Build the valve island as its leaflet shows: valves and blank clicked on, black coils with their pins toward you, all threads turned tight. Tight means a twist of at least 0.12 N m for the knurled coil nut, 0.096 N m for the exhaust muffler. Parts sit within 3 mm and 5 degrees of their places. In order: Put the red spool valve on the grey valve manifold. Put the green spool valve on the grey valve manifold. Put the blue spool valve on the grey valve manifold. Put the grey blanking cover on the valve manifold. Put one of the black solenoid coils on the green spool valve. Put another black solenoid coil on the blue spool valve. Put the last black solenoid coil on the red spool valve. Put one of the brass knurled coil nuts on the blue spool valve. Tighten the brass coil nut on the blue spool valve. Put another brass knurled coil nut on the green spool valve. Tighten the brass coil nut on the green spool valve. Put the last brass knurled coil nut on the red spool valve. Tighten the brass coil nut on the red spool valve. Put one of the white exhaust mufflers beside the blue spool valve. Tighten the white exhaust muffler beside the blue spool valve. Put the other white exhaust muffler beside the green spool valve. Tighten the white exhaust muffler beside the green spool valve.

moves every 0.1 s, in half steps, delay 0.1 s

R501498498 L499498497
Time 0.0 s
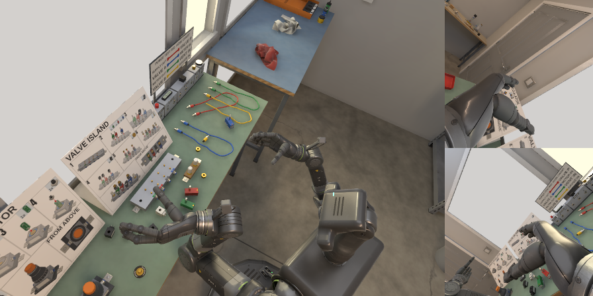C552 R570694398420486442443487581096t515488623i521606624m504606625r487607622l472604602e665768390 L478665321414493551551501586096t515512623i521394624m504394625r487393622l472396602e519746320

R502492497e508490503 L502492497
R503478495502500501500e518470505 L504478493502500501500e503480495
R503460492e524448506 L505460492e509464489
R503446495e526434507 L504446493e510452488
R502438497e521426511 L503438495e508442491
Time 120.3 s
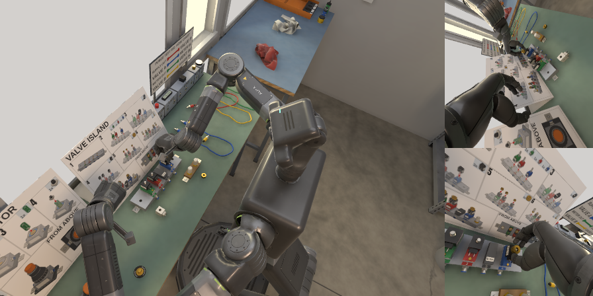C552 R481741412500600500413501550021t514529624i525565626m505564624r490543556l478542551e541660465 L446712344458589519459500409049t515485624i524421626m506421625r490460566l478461559e484689247

R503498502499388502500r500498507l501498505
R503498502498394499500r500499505l500500503e548462522
R501498503497412501500r500500504l500500503
R498496503499440502500r500500502l500500502
R499496502499460502500r500500502
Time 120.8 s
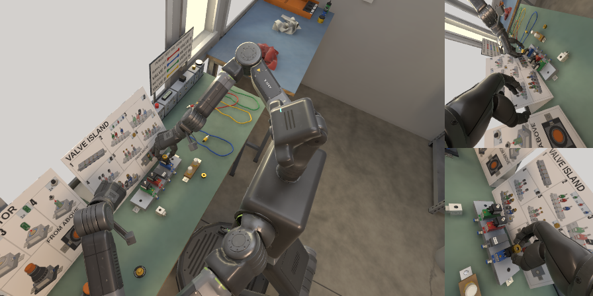C552 R482741412501600500406501465022t514529624i524566626m506565625r490540564l478540557e551652470 L446713344458589519459500409049t515485624i524421626m506421625r490460566l478461559e484689247

R502498501498464499500
R501498503500466500500l501500501
R498496503501468503500t501499501r500500501e498500499
R499498502499466502500
R503500502498456499500l500499501
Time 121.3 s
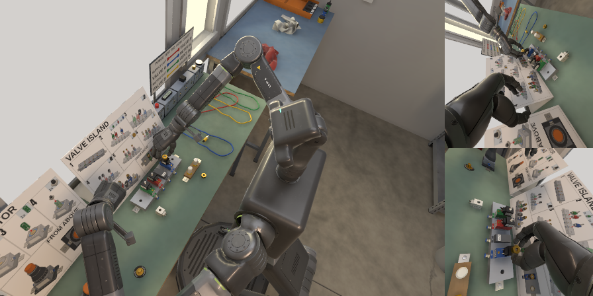C552 R481741412500600500421500439023t515528624i524566626m506565625r490540566l479540559e550649468 L446712344458589519459500409049t515485624i524421626m506421625r490460566l478461559e484689247

R505500503500442500500
R503498502500434500500
R502498501500424500500
R500498500500406500500e463562483
R501498498499390502500
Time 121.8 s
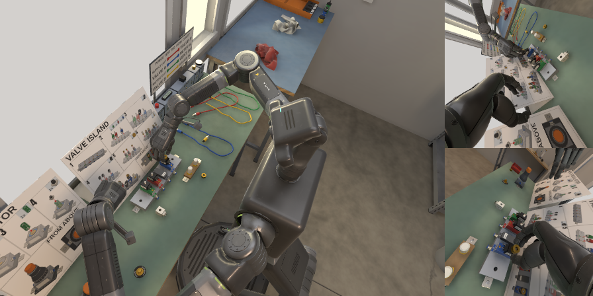C552 R481741413501600500464501407023t515528625i524566626m506565625r490540566l479539560e549670472 L446712345458589519459500409049t515485624i524421626m506421625r490460566l478461559e484689247

R501498498499384502500e427532448
R501500498500382500500
R500498500501382498500
R503498499503382499500e422502418
R503498499502380501500
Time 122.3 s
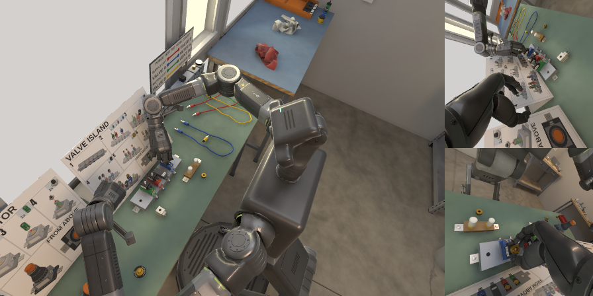C552 R481741413500600499559499419023t515528625i524566626m506565625r490540566l479539560e530677457 L446713344458589519459500409049t515485624i524421626m506421625r490460566l478461559e484689247

R502498501502380501500e441490421
R502500501503382499500
R501500503504388500500e463482440
R501500503503408502500
R501500503503434502500
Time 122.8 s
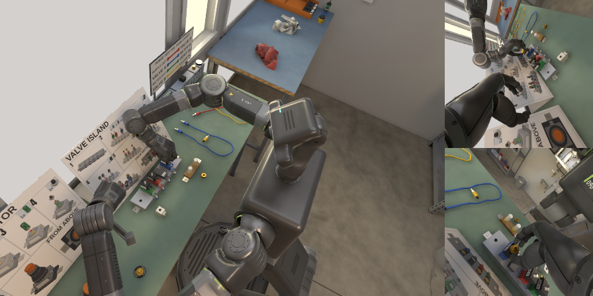C552 R481741412500600499600500504023t515528625i524566626m506565625r490540566l479539560e520674442 L446713344458589519459500409049t515485624i524421626m506421625r490460566l478461559e484689247

R502500504502466501500
hold
hold
hold
R503498499502508501500t500503500i500497500m500498500
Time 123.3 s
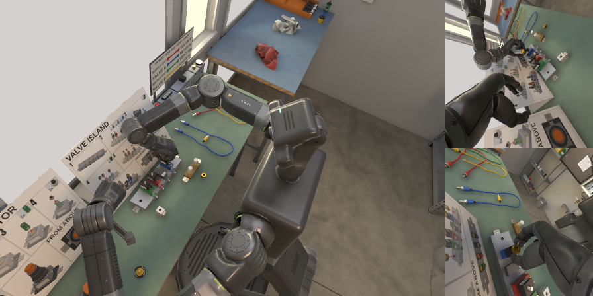C552 R481742413500600500597500526023t515528625i524566626m506565625r490540566l479539560e519673441 L446712344458589519459500409049t515485624i524421626m506421625r490460566l478461559e484689248

R503498499502516501500t500506500i500493500m500495500
R503498499502530501500t500507500
R502498501500546500500t500502499i500498499m501500500e507508512
R502500501500574500500t500506498i499496498m500499499r500500499l500500499
R502500501500600500500t502511496i499493497m500496498r500500497l501500497e526508541
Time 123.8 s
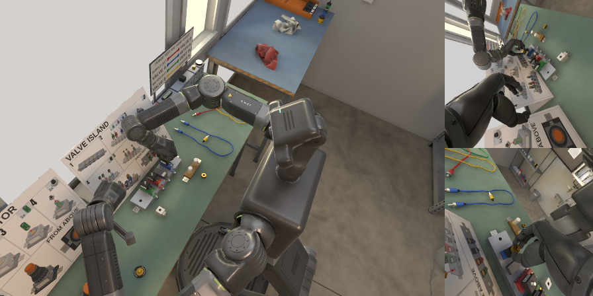C552 R481742412500600501600500501015t515532625i524562626m506562625r490540566l479539560e521675444 L446713344458589519459500409049t515485624i524421626m506421625r490460566l478461559e484689248

R503498502499612502500t502508497i499494498m500497498
R503498502499616502500t503510497i499493498m500497498r500500497l501501497
R505498503499616502500t503512496i498492497m500496498r500500497l501500497e560504577
R503496502500616500500t503515495i498492497m499495498r500500497l500500498
R503496502500616500500t504517494i498491497m499494498r500500497l500500498e575488575
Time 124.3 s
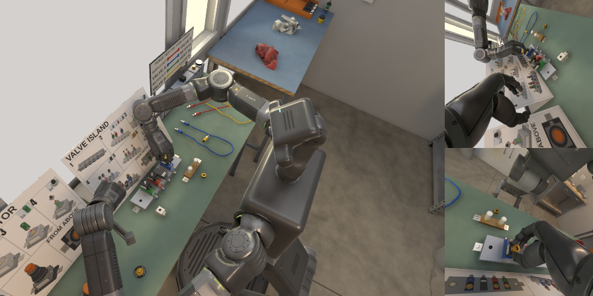C552 R481742413501600502557501418013t514533624i524561625m506561624r490540562l479539555e534676460 L446712344458589519459500409049t515485624i524421626m506421625r490460566l478461559e484689247

R504498500499616502500t504518494i498490497r500500497l500500498
R504496500498614503500t504519493i498489496m500493497l500501498e581472562
R506496499498610503500r500501498l500501498
R506496499499596502500t505519493e549448527
R504496498499580502500
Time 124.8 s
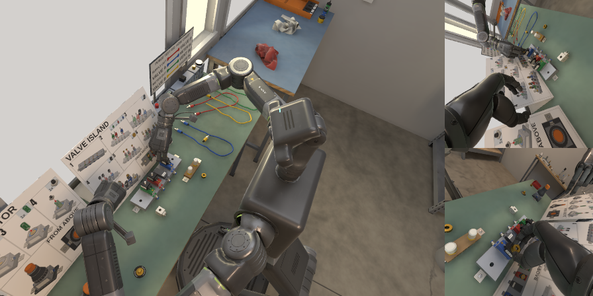C552 R481742413502600500457501410012t514534624i524561625m506560624r491541558l479540552e551669473 L446712344458589519459500409049t515485624i524421626m506421625r490460566l478461559e484689247

R504498498501568503500r499501499l500501499e512420493
R502498497501558503500
R502496497501544503500e481408464
R504496498500534500500m500495498r500501499
R504496498500530500500
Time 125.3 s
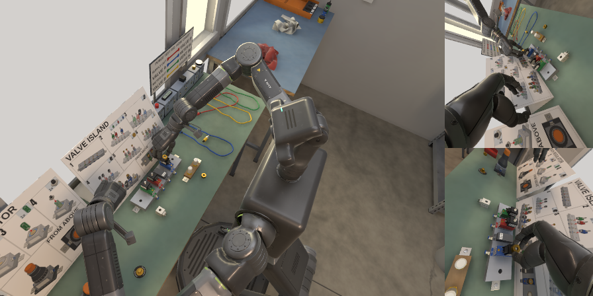C552 R481742413501600499421500439012t514533624i524561625m506559624r490542557l478541551e550649468 L446713345458589519459500409049t515485624i524421626m506421625r490460566l478461559e484689247

R505498496500528500500e490468479
R505498496502528501500
R505496496502530501500
R503496495502534501500e515558531
R503498495500554500500
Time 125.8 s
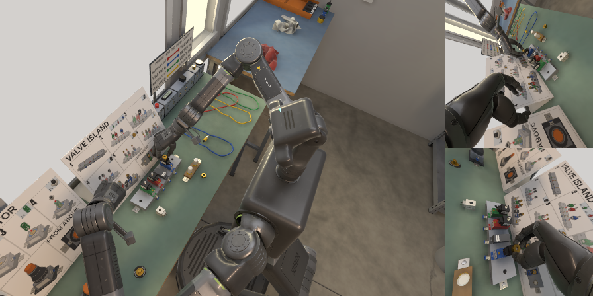C552 R481742413501600499407501462012t514534624i524561625m506560624r490542556l478541551e551652469 L446712345458589519459500409049t515485624i524421626m506421625r490460566l478461559e484689247

R502498497502578501500
R502496497502596501500
R500496496502608501500
R500496496502614501500t506519493m500493497r500501499l500501500e424522448
R500496496503616502500
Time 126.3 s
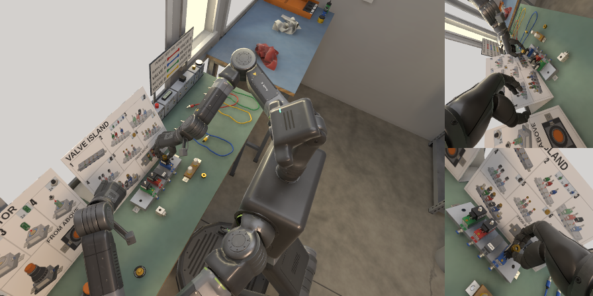C552 R482742413501600498406502533012t514534624i524561625m506560624r490542556l478541551e542663466 L446712344458589519459500409049t515485624i524421626m506421625r490460566l478461559e484689247

R500496496503616502500e417514425
R499498497503614499500e423512419
R498496496503614499500
R497496498503616499500m499494498e447530435
R498496499502604501500t503509498i499495499m500497499
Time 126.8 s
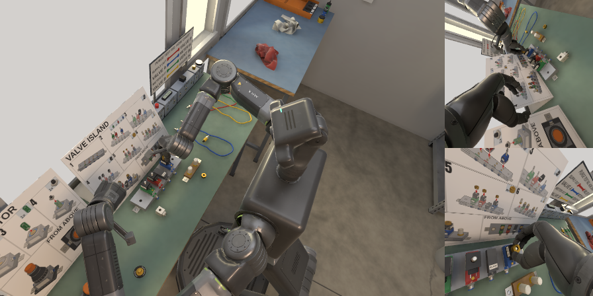C552 R482742412499600499476501597012t514534624i524561625m506560624r490543556l478542551e525669450 L446712344458589519459500409049t515485624i524421626m506421625r490460566l478461559e484689247

R498496499502584501500t500499500i500499500m501500500e472510458
Ri500501500m501501500e484488473
R500494500500500500500t500498500i500501500m500501500
R502494501500450500500t501498500i500502500m500501500
R502494501500412500500m500501499e524464530
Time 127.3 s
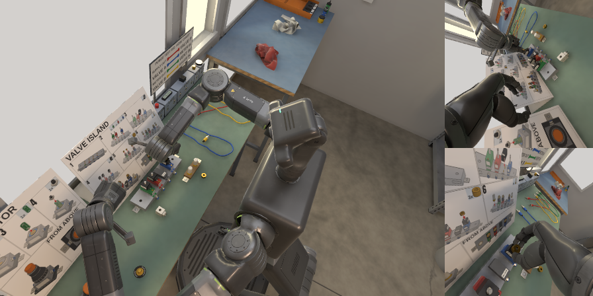C552 R481742412499600500510501599017t514531624i524563626m507563625r490543556l478542551e523667446 L446713344458589519459500409049t515485624i524421626m506421625r490460566l478461559e484689248

R503496502500390500500
R504496500500382500500e551476561
R504498500500382500500
R503498502500382500500
R503498502500384500500e575482568
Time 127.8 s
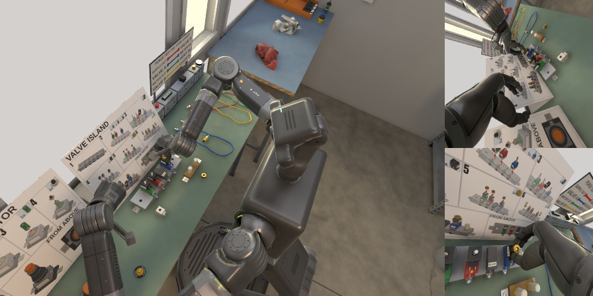C552 R481741412500600499430501571019t514530624i524564625m507564624r490543556l478542551e536661461 L446712344458589519459500409049t515485624i524421626m506421625r490460566l478461559e484689247

R503498502499382502500
R502498501499384502500e574478551
R503498502497390501500r500499501l500500501
R503496502497406501500t500499500i500501500r500498502l500499502e532450506
R501496503497432501500r500499502
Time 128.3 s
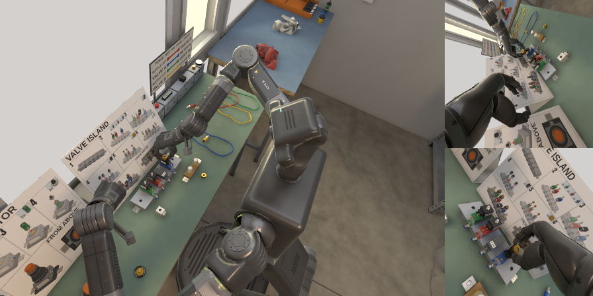C552 R482742412501600500402501481019t514530624i524564625m507564624r490542556l478542551e551654470 L446712344458589519459500409049t515485624i524421626m506421625r490460566l478461559e484689247

R499496502499454502500m500499500
R500496500499464502500r500500501
R501498503500464500500m500500501r500500502l500500502e484462473
R500498504500466500500m500501501r500500503
R499498502499464502500r500500504l501498505
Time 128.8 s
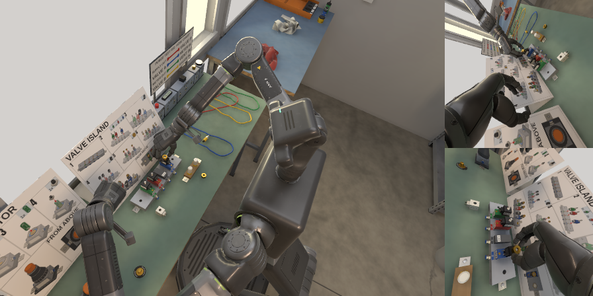C552 R481741412501600500417501444020t514529624i524565625m507564625r490541559l478541554e548645466 L446712344458589519459500409049t515485624i524421626m506421625r490460566l478461559e484689247

R502500501500456500500t501499500m500501500r500500504l501498503
R503498502500442500500r500500502l501499503
R503498502500432500500r500500502
R502498501499422502500l500500502
R502498501500406500500r500499502e465564484
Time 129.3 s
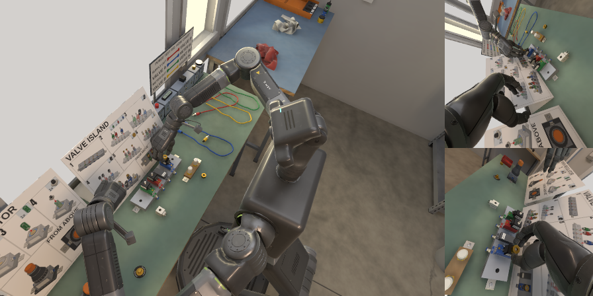C552 R481741413501600500450501413022t515528624i524565625m507565625r490541564l479539558e551667473 L446712345458589519459500409049t515485624i524421626m506421625r490460566l478461559e484689247

R501498498500390500500
R501498498500382500500e423534446
R501500498498380499500r500500501
R501498498500380500500e419510423
R501498498502382501500
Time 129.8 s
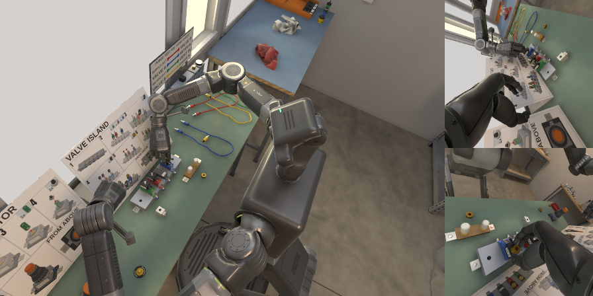C552 R481741413501600500541499409022t515528624i524565625m507565625r490540566l478539559e534677460 L446713344458589519459500409049t515485624i524421626m506421625r490460566l478461559e484689247

R503498499502380501500e430494417
R502500501503382499500
R501498503504382500500e453484429
R501500503504390500500
R502500504504408500500
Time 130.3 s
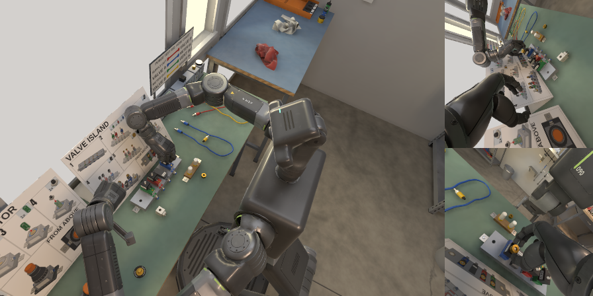C552 R481741412500600500600500496022t515528624i524565625m507565625r490541566l478539559e521675443 L446712344458589519459500409049t515485624i524421626m506421625r490460566l478461559e484689247

R503502502503434502500
R502500501502464501500
hold
R501498503
hold
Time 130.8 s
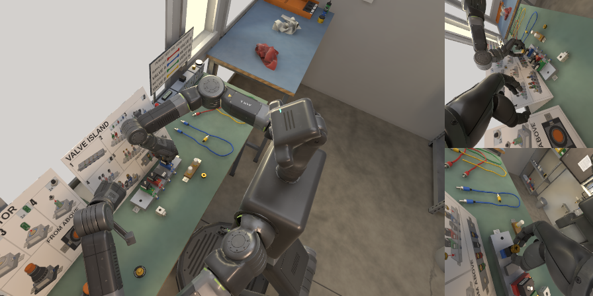C552 R481742412500600501596500526022t515528624i524565625m507565625r490541566l478539559e519674441 L446713344458589519459500409049t515485624i524421626m506421625r490460566l478461559e484689248

hold
hold
R504498500499508502500t500503501i499495500m500496501e498492499
R503498502499516502500e502496504
R503498502499532502500t500504500i500495500m500495500
R503498502500548500500t500501499i500498499m499498499
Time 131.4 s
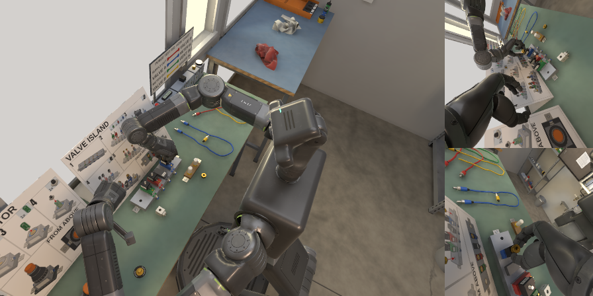C552 R481742412499600501598500519017t515531625i524562626m507562626r490541566l478539559e520674442 L446712344458589519459500409049t515485624i524421626m506421625r490460566l478461559e484689247

R502498501500574500500t500506498i499496499m499496498r500500499e514514526
R502498501500598500500t502514496i498493498m499493497r500500497l501500497
R502498501499612502500t503521493i498489496m500491496e540508559
R503498502499614502500m500491496r500500497
R503498502499616502500i498487495m500491496r500500497l501501498e561500575
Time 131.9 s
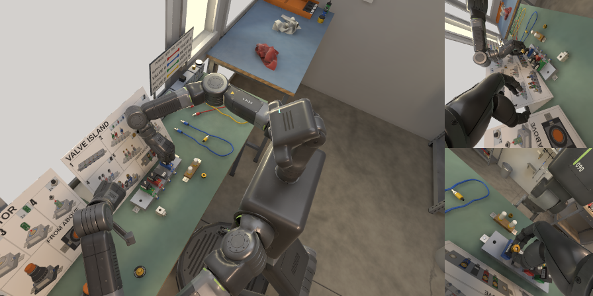C552 R481742412500600501585501447012t514533624i524561626m506560625r490540563l479539557e527676453 L446712344458589519459500409049t515485624i524421626m506421625r490460566l478461559e484689247

R503498502500616500500i498488496l501501498
R505498503500616500500t504520493r500500497l500500498e575492575
R505498503499616502500r500500497l500500498e583480570
R506498502499616502500
R504498500499614502500r500501497l500501498e572454547
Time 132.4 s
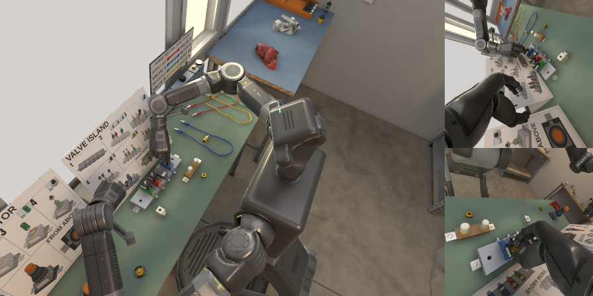C552 R481742413501600502491502400012t514533624i524560625m507560625r491540559l479540554e546673470 L446712344458589519459500409049t515485624i524421626m506421625r490460566l478461559e484689247

R504498500499598502500
R504498500499582502500
R504498498501572503500r499501499l500501499e504410486
R504498498501560503500
R506498499499548502500
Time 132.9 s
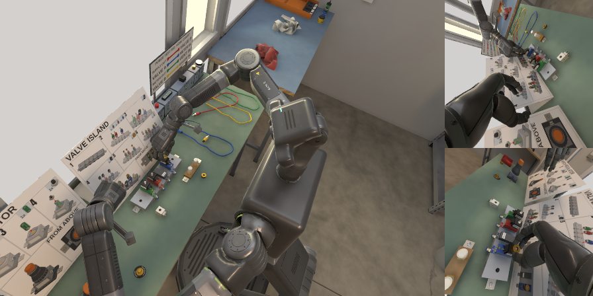C552 R481742413501600501431501428012t514533624i524560625m507559625r490542557l478541552e551655471 L446713345458589519459500409049t515485624i524421626m506421625r490460566l478461559e484690247

R504498500500538500500e483440467
R506498499501536498500e493474486
R506498499500536500500
R506498499500536500500e514550526
R505500496500550500500t506520493r500501499l500500499e516578534
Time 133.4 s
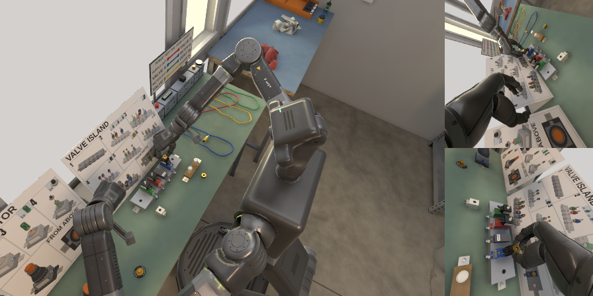C552 R481742413501600499411501455012t513533624i524560625m507560625r490542556l478542551e551651470 L446713344458589519459500409049t515485624i524421626m506421625r490460566l478461559e484689247

R504500498502576501500e501586524 Le500496500
R504498498502598501500
R504498498502612501500e443542470
R502498497502616501500
R502498497502616501500e415522436
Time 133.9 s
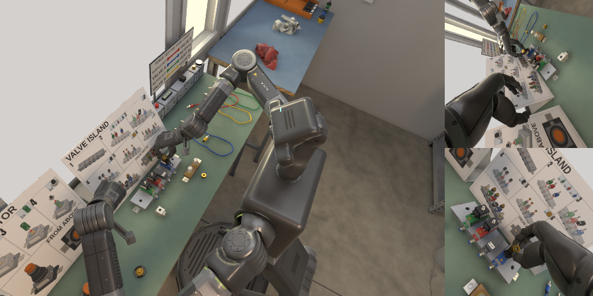C552 R482742413501600499404501527012t514533624i524560626m507559625r490543556l478542551e543666468 L446713344458589519459500409049t515485624i524421626m506421625r490460566l478461559e484689247

R501498498501616498500e416516427
R501498498501616498500e423514424
R501498498503616499500
R501498498503616499500e441510426
R501498498501608498500i497487495m499492497e453506436
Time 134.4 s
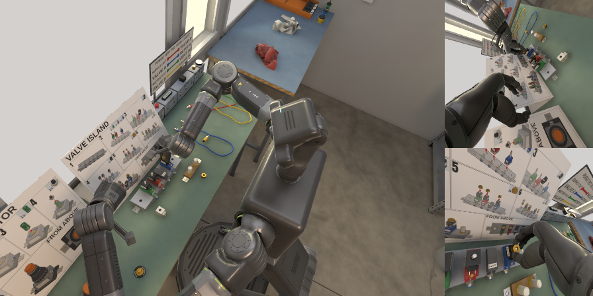C552 R482742412499600499471501596012t515533624i524560626m507559625r490543556l478542551e526670451 L446712344458589519459500409049t515485624i524421626m506421625r490460566l478461559e484689247

R500498500501590498500e466500449
R500498500501566498500e478494464
R500498500500534500500
hold
hold
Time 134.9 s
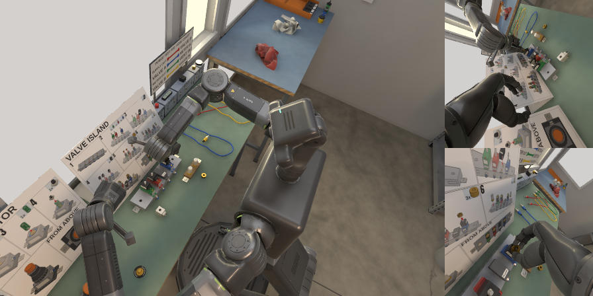C552 R481742412499600500528501596012t514533624i523561625m506559625r490543556l478542551e521669444 L446712344458589519459500409049t515485624i524421626m506421625r490460566l478461559e484689247

hold
Rt505517494i498489496m500493497
Rt502507498i499495499m500497499
Rt500499500i500501500m500501500
Rt500499500i500501500
Rt500498500i500501500m500501500
Rt501498500i500502500m500502500
Rt501496500i500504500m500505500r500500501
Rt501495500i500505499m500506499r500499502l500499501
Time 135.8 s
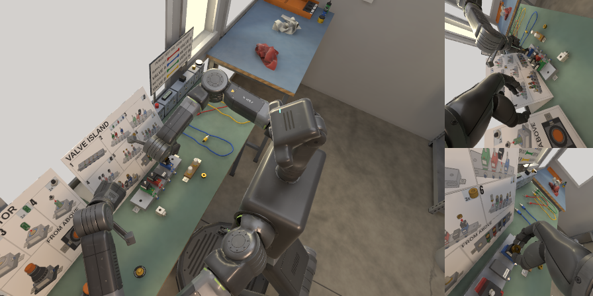C552 R481742412499600499528501596019t514530624i523564626m506564626r490543556l478542551e521669444 L446713344458589519459500409049t515485624i524421626m506421625r490460566l478461559e484689247

Rr500498506l501498505
Rm500502500r500499504l501499504
Rr500499506l501499506
R503496502500488500500r500499505
R503494502500472500500l500499504
